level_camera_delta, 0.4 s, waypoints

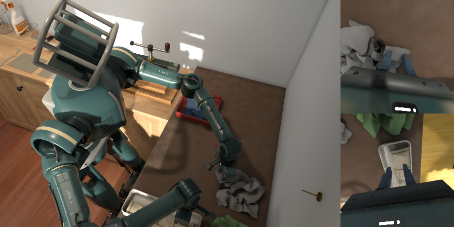R 56 920 325, -1 100 0, -31 0 -95, 31. L 227 991 532, 1 100 1, -22 -1 97, 29. Base. Camera 1017, 0 75 66, 100 -1 0

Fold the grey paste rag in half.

R500500500 L500516501499500499500 B500500500
